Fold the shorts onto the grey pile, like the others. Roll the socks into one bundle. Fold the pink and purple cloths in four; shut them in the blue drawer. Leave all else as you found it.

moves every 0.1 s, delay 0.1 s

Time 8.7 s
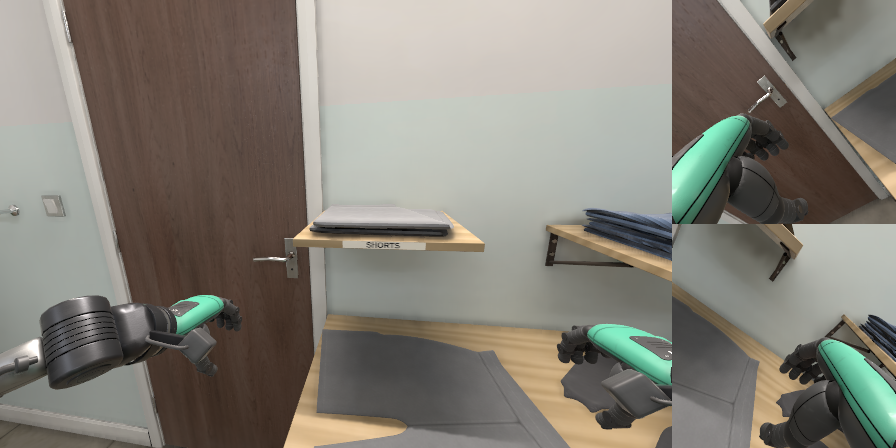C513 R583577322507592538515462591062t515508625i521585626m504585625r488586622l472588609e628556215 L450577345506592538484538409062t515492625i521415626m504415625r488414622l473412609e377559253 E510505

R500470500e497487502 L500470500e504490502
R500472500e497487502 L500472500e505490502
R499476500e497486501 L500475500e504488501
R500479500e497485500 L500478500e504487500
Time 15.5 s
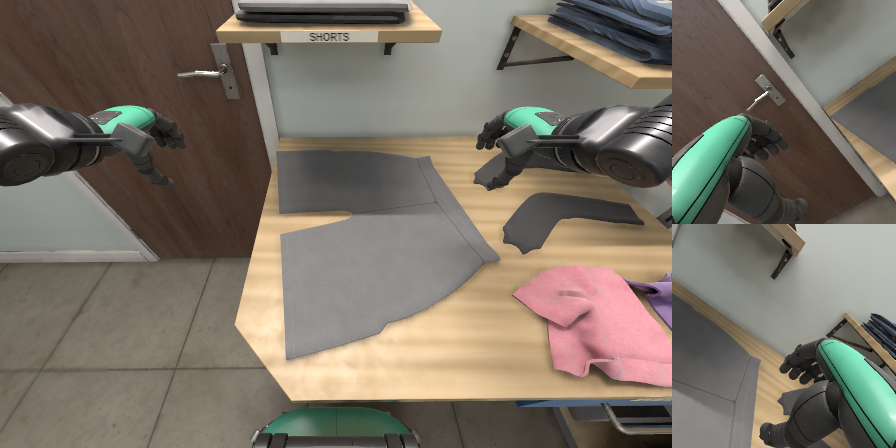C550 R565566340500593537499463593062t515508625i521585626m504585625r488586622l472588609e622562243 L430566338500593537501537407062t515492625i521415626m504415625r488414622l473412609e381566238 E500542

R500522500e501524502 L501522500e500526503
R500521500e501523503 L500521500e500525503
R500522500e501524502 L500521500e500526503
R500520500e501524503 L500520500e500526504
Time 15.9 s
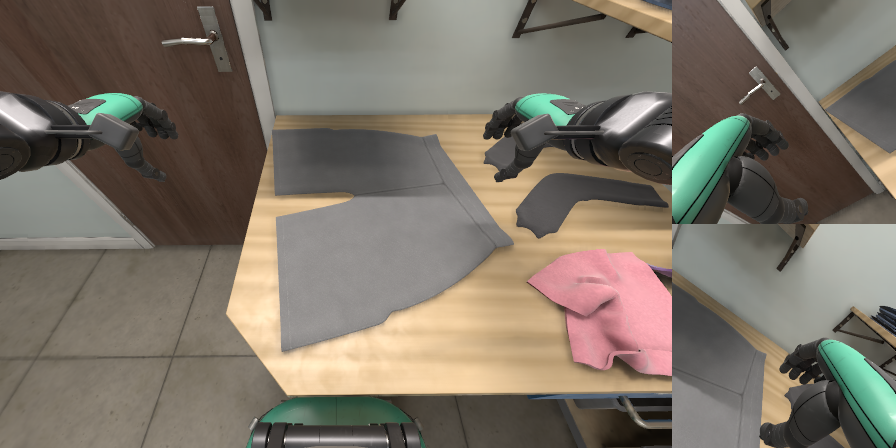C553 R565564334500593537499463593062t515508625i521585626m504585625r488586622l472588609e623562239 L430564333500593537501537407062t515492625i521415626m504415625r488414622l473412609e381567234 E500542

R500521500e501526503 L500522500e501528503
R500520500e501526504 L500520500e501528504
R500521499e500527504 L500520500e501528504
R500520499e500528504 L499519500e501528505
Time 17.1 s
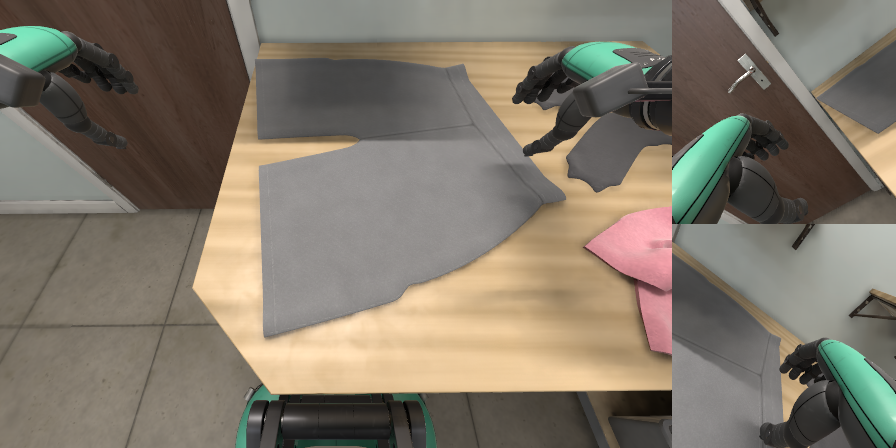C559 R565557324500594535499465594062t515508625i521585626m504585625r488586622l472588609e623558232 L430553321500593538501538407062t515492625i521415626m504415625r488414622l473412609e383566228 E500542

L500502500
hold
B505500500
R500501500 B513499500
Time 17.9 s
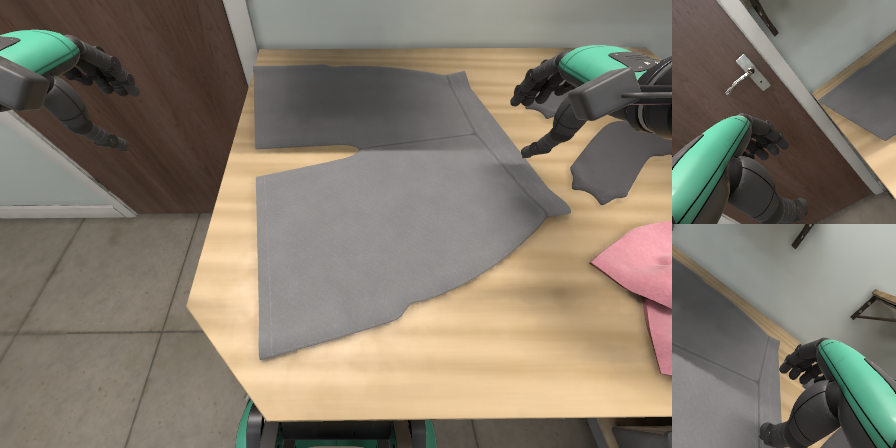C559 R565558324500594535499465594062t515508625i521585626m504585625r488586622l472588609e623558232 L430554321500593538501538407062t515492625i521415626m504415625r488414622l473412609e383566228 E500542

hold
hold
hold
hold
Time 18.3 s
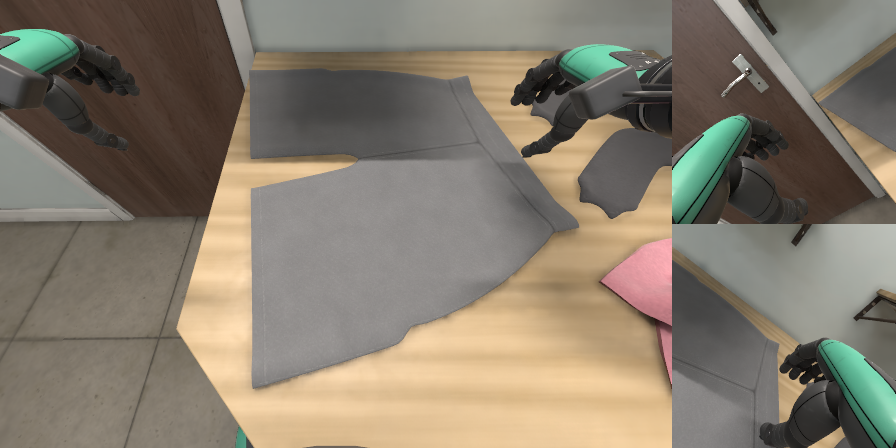C560 R565558324500594535499465594062t515508625i521585626m504585625r488586622l472588609e623558232 L430554321500593537501537407062t515492625i521415626m504415625r488414622l473412609e383566228 E500542

hold
hold
hold
R500499500l500499500 L500499500i500499500
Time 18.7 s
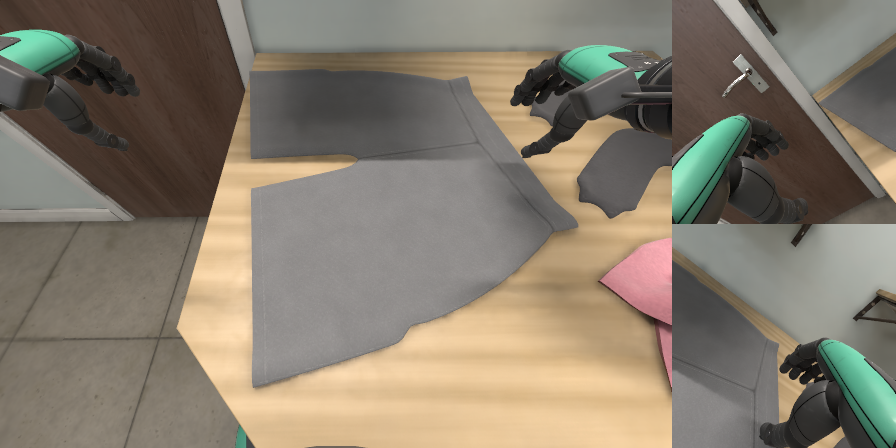C560 R565558324500594535499465594062t515508625i521585626m504585625r488586622l472588609e623558232 L430554321500593537501537407062t515492625i521415626m504415625r488414622l473412609e383566228 E500542

R500500504t500501500 L503500505i500500499
R499500509499499500500i500499500m500499500r500499500l500499500 L507500513499499500500t500499500i500501500m500501500r500501500l500501500
R499500517498499500500t500504500i500498500 L513501525497499500500t500496500i500501500
R498500525497498500500t500502500m500498500r500498500l500498500 L516501536496498500500t500499500i500502500m500502500r500502500l500502500e504486544
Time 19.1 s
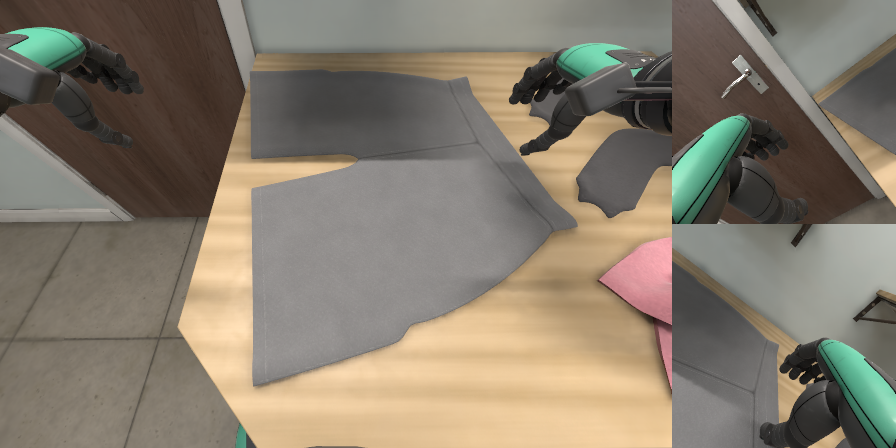C559 R565558325500594534499466594062t515508625i521585626m504585625r488586622l472587609e623557233 L432554324500593537501537407062t515491625i521415625m504415625r488414622l473412609e382564231 E500542

R498501530497498500500t500503500 L519503543496498500500t500497500i500502500r500502500
R497502533497497500500t500508500i500495500m500497500r500497500l500498500 L522504545497498499500t500492500i500505500m500503500r500503500l500502500
R496502534497497500500t500501500i500499500m500499500r500498500 L522505544497498500500t500499500i500501500m500501500
R496502534497497500500t500506500i500496500m500497500r500498500l500498500 L521506544496498500500t500494500i500504500m500503500r500502500l500502500
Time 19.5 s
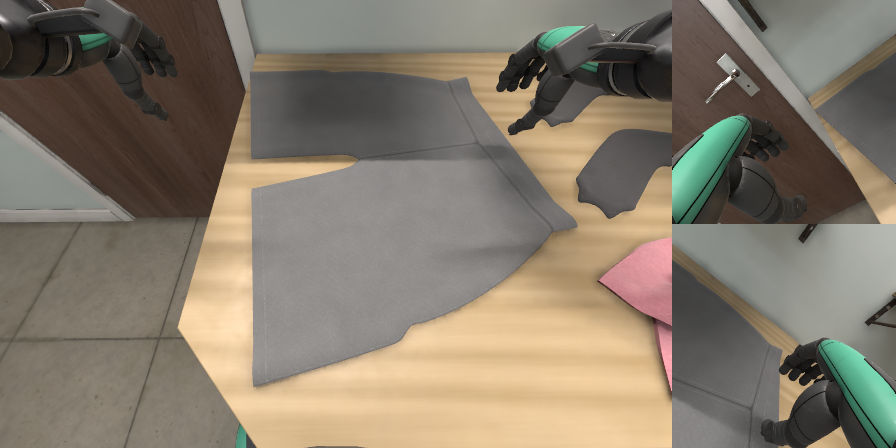C559 R564559338499596529495471596052t515515625i521581626m504583625r488583622l472585609e618559248 L439556341499595531505531405052t515485625i521419625m504417626r488417622l473415609e391563255 E500542

R497503535497498500500t500498500i500500499m500498500 L520507544496498500500t500502500i500501500m500502500
R498504536497498500500t500499500i500499500m500498500r500498500 L520507545497498500500t500501500m500502500r500502500l500502500
R499504537497498500500l500499500 L519508545496498500500
R499505538496498500500t500501500r500498500 L519509544496498499500t500500499i500501500m500501500l500501500
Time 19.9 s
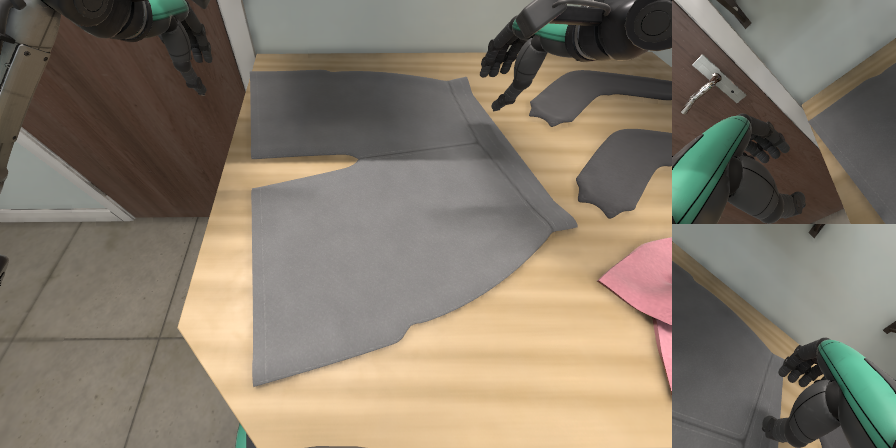C559 R563560352499597524492476597051t515514625i521580625m504580625r488581622l472583609e610561260 L446559359498597525508525403051t515486625i521420625m504420626r488419622l473417609e404562270 E500542

R499507539495498500500t500501500i500499500m500499500 L518511544495499499500
R498510540495499500500t500500499l500499500 L517512544495500499500r500501500l500501500
R499513541495499500500t500504500i500497500m500498500 L516514544495500499500m500501500
R499515542495499499500t499500500i500499500m499500500r500499500l500498500 L516516544495499499500t500500501r500502500l500501500
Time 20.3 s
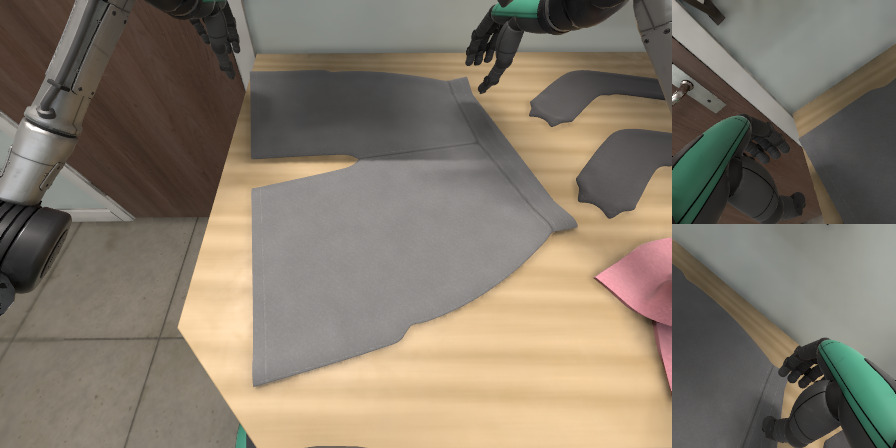C559 R562564368498599516490484598049t515515624i521579625m504580625r488580622l472582609e600559272 L453563377498599516509516402050t515485624i521421625m504420626r488420622l473418609e418557282 E500542

R500516543495499499500t500505500i500498500m500499500 L516518543495499499500t500495500i500503499m500502499l500501500
R500516540495499499500t500499500i501500500 L515517540495500500500t500499501i500501500m500501500
R500513531i501500500 L511514530497500500500
R500508520498500500500i500501500 L507509519498500500500
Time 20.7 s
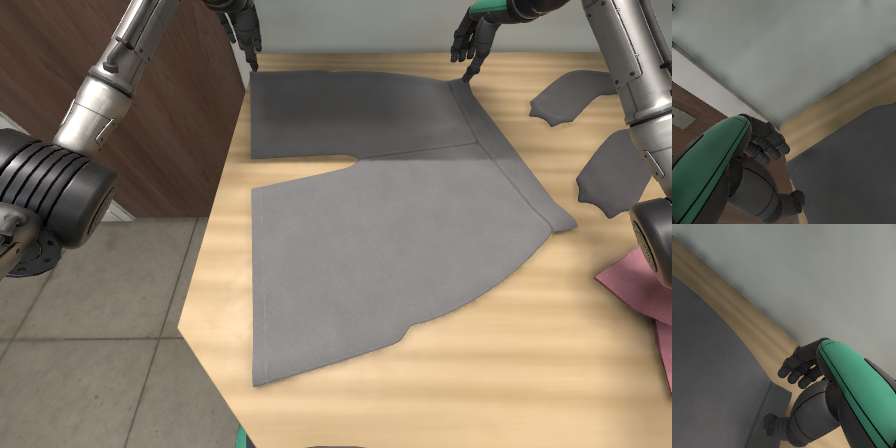C559 R562570384499600508488492599046t515517624i521578625m504578625r488579622l472580609e589554282 L458570393499600508510508401046t515483625i521422625m504422625r488422622l473419609e433548290 E500542

R500504509i499500500 L504505508
hold
hold
hold
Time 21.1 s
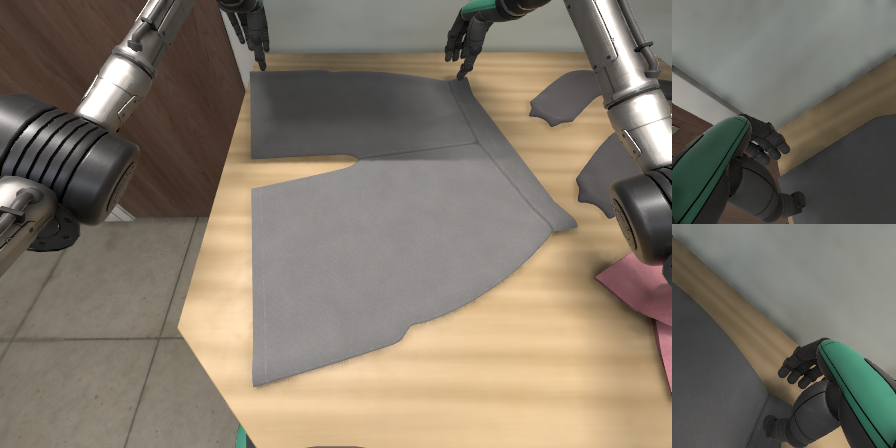C559 R562571388499600507488493599047t515516624i521578625m504578625r488579622l472580609e587552284 L459572397499600506510507401048t515485625i521422625m504422626r488422622l473419609e436546291 E500542

R501503500 L500502500
R500505500 L500505500
R500509500499500500500 L500510500499500500500
R500512500498500500500 L500513500498500500500
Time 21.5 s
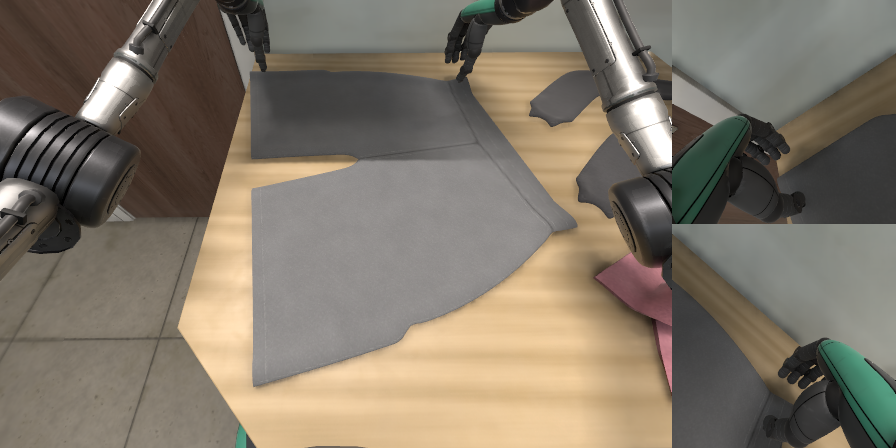C559 R562573388499600507488493599047t515516624i521578625m504578625r488579622l472580609e587553284 L459572397499600507510507401048t515485625i521422625m504422626r488422622l473419609e436546291 E500542

R500514499 L500514500
R500514499499500500500 L500513499499500499500
R500510499499500500500 L500511499499500500500
R500507500 L500507500499500500500
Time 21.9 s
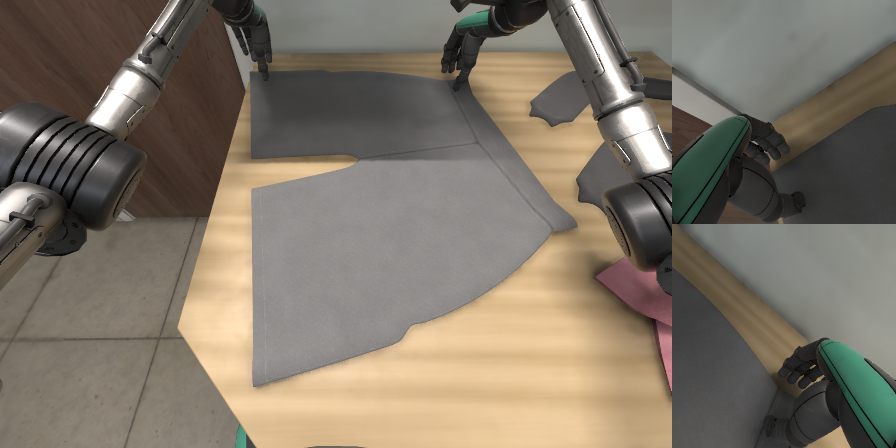C559 R562578388499600505488495599047t515516624i521578625m504578625r488579622l472580609e586555283 L459578397499600505510505401048t515485625i521422625m504422626r488422622l473419609e437547291 E500542

R500503500 L500503500
hold
hold
hold
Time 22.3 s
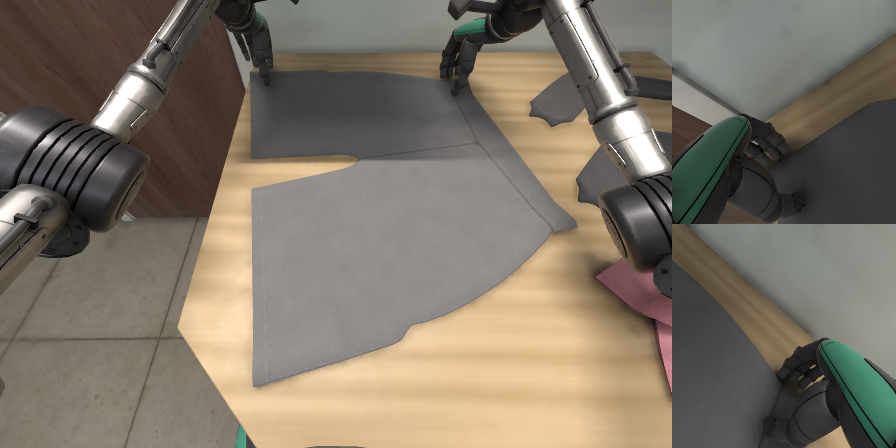C559 R562580388499600504488496599047t515516624i521578625m504578625r488579622l472580609e586555283 L459580397499600504510504401048t515485625i521422625m504422626r488422622l473419609e438548291 E500542

hold
R500502500 L500502500
R500504499 L500504500
R499504499
hold
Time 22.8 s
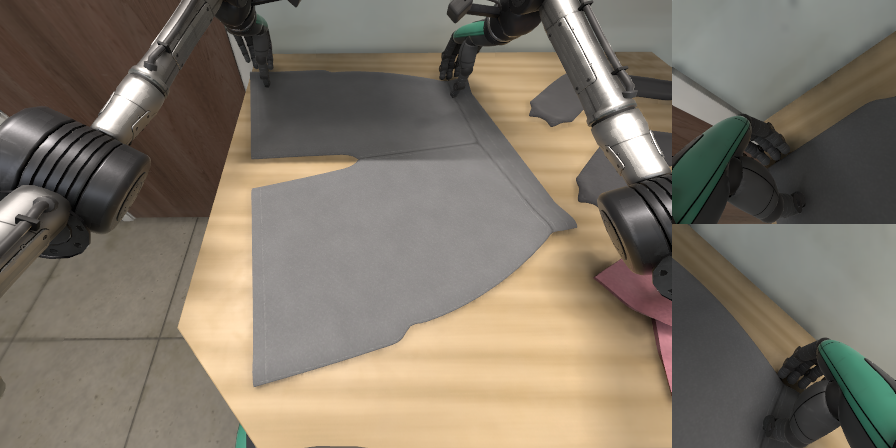C559 R562581388499600504488496599047t515516624i521578625m504578625r488579622l472580609e586555283 L459581397499600504510504401048t515485625i521422625m504422626r488422622l473419609e438548291 E500542

Lt500500499
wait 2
R500503500 L500503500
R500505500t501499500 L500504500
R500506500 L500504500
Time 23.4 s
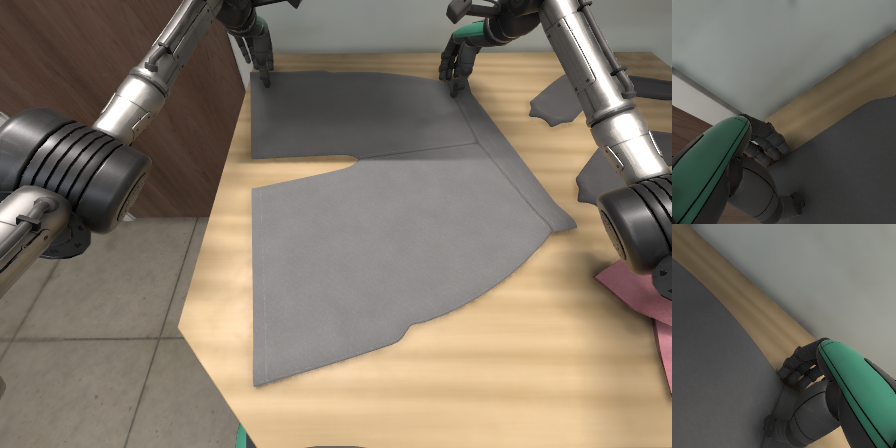C559 R562581388499600504488496599046t515516624i521578625m504578625r488579622l472580609e586556283 L459581397500600504510504401048t515484624i521422625m504422626r488422622l473419609e438548291 E500542

hold
hold
R500505501t501500500i500499500r500495500l500496500 Lt500499501i500501500m500501500r500504500l500505500
R500504501t501509499i500495499m500497499r500494500l500494500 Lt501493500i500504499m500502499r500506500l500506500
Rt502521496i500489498m500494498 L500503500t500499501i500502500m500503500r500502500l500501500
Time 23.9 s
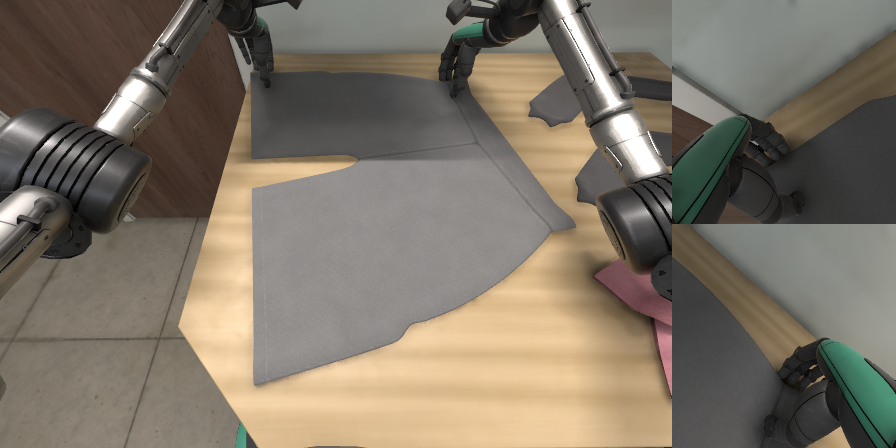C559 R562581388499600504488496599046t515517624i521577625m504578625r488576622l472578609e586556284 L460581397500600504510504401046t515484624i521423625m504422626r488424622l473422609e438548291 E500542

R500503501t503533492i500483497m500491498r500497500 L500503501t500499500i500501500r500503500l500502500
Rt503529491i500485497m500491498r500496500l500497500 Lt501487498i500506499m500504499r500503500l500503500
Rt501514496m500493500r500494500l500494500 Lt502474494i500513498m500507498l500504500
Rt500499501i500497500m500495500r500492500l500492500 Lt503470492i500515497m500508498r500503500l500503500
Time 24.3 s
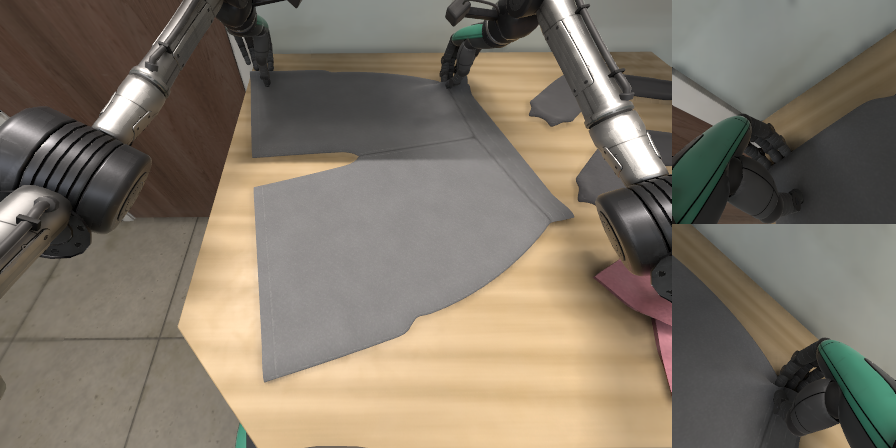C559 R562582388499600504488496599004t517546617i521561623m504568623r488571622l472573609e586556283 L460581397500600503510503401035t515477624i521428625m504426625r488428622l472426609e438548291 E500542

Rt499494504i500499501m500497501 Li500511498m500507499r500504500l500504500
Rt499491504i500502501m500500501r500498500l500498500 Lt501494499m500506500r500507500l500507500
Rt499486504i500506501m500503501r500503500l500503500 Lt499504503i500502501m500503501r500507500l500507500
Rt499483504i500509502m500504501r500505500l501506500 Lt499507504i500500501l500506500
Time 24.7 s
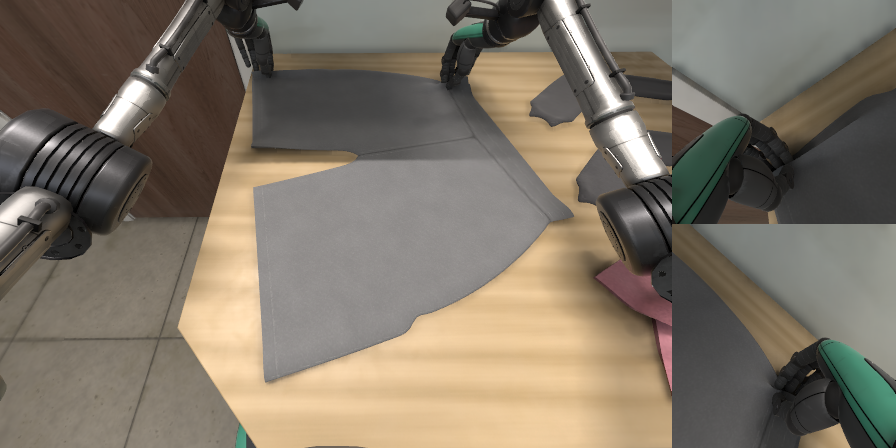C559 R562582388499600504488496599009t516540621i521562624m504566624r488565622l472567609e586556283 L460582397499600504510504401003t517455618i521439623m504435624r488434622l472432609e438549290 E500542

Rt499484503m500504501r500505500 Lt499508503m500501501r500504500l500504500
Rt499486503l500503500 Lt499506503i500499501r500504500l500503500
Rt499494502i500498500m500498500r500498500l500498500 Lt499505502l500502500
Rt500502500m500499499r500494500l500494500 Lt499505502i500498501m500499501r499500500l500499500
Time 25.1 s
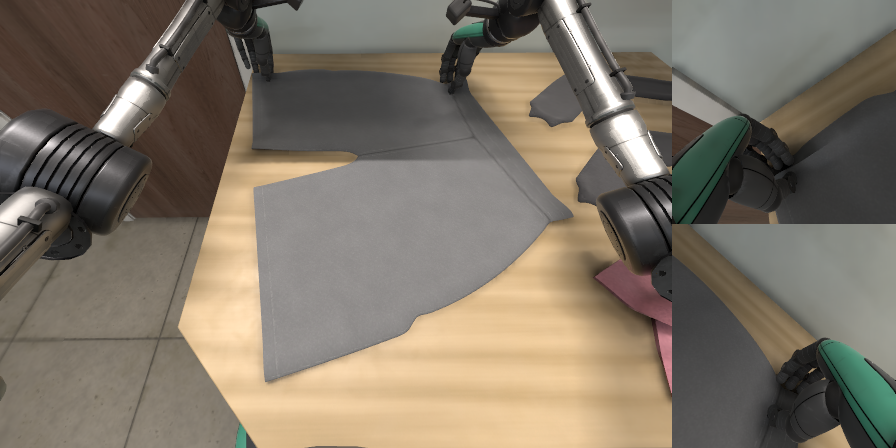C559 R562581388499600504488496599027t515527624i521569625m504570625r488570622l472572609e586556283 L460582397500600504510504401010t516463622i521439625m504436625r488440622l472438609e438549291 E500542

Rt501508498i500496499m500498499 Lt499509502i500496501m500498501r500495500l500495500
Rt501509498i500496499m500498500r500496500l500496500 L500501500t499510502i500494501m500497501r500492500l500493500
Lt499510501m500497500l500494500
Rt500503500m500499500 Lt500510501
